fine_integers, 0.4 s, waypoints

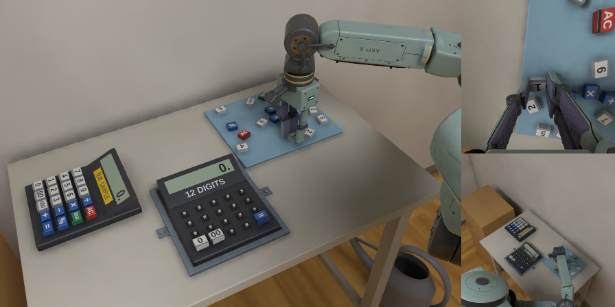R 682 39 852, 0 0 -100, 98 21 0, 24. Base. Camera -9 459 1510, 70 -26 -67, -38 -92 -4
68196,3944,85157,19716,24439,54,2446,0,0,0

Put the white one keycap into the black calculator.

67599,4986,88131,19127,24908,58,1865,1,14,5
